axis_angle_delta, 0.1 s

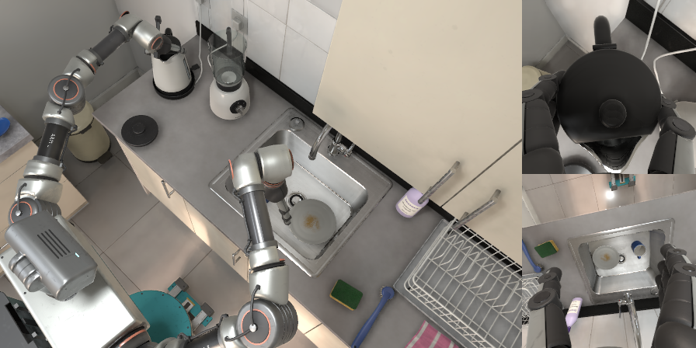R 581 -148 392, 0 0 -100, 0 100 0, 126, tips 0 -75 145, 23 74 147, 0 74 147, -23 74 147. L 769 641 202, 41 36 -84, 66 -75 0, 115, tips 0 67 146, 23 -59 148, 0 -65 147, -23 -64 147. Base. Camera 251 -422 1441, 32 30 -90, 74 -67 4

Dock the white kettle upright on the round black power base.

right position: -0.2 -0.2 0.1; rotation: 0.53 -0.84 -0.02 0.1
left position: -0.4 -0.4 0.2; rotation: 0.82 -0.57 -0.05 1.2; gripper: 10.0; thumb: 0.0 -2.3 0.4; index: 0.0 1.5 0.2; middle: 0.0 2.3 0.3; ring: 0.0 1.7 0.2
base: 0.0 0.0 0.0
